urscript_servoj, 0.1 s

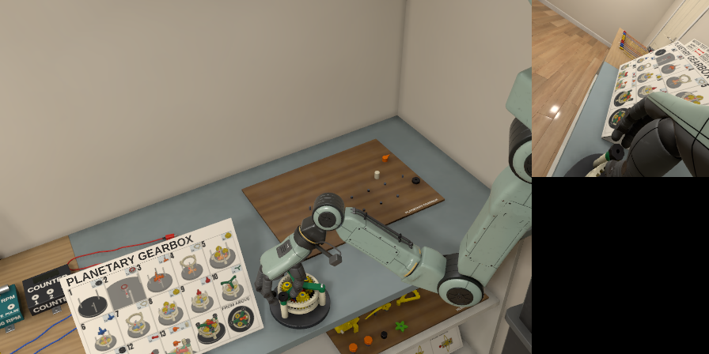R joints -55 8 114 17 -89 -25, 306 453 102, 0 0 -100, 10 99 0, 30, tips 20 31 149, 31 80 150, 8 81 150, -13 48 80. Torso joints 668. Base. Camera -620 694 1271, 75 -18 -64, -30 -95 -8
servoj([-0.9549, 0.1359, 1.9900, 0.2998, -1.5459, -0.4295])
rq_move(188)
set_thumb([0.020, 0.031, 0.149])
set_index([0.031, 0.080, 0.150])
set_middle([0.008, 0.081, 0.150])
set_ring([-0.013, 0.048, 0.080])
set_torso([0.668])
set_base([0.000, 0.000, 0.0000])

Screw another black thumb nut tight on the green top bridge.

servoj([-0.9531, 0.1372, 1.9877, 0.3002, -1.5447, -0.4308])
rq_move(207)
set_thumb([0.020, 0.035, 0.149])
set_index([0.031, 0.074, 0.150])
set_middle([0.008, 0.076, 0.150])
set_base([0.000, 0.000, 0.0003])
